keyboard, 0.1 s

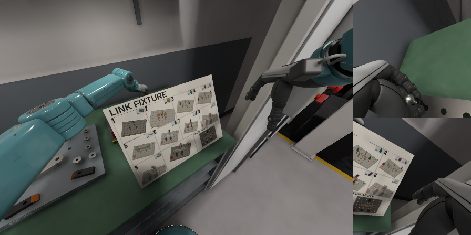R 217 198 237, 0 100 0, 3 0 100, 96, tips 15 -12 123, 21 106 124, 4 106 125. L -191 421 578, 0 100 0, -21 0 -98, 10, tips 15 -33 124, 22 -59 125, 4 -57 125. Base. Camera 476, 0 69 72, 100 0 0

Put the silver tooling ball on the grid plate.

L> f3 s1 x10
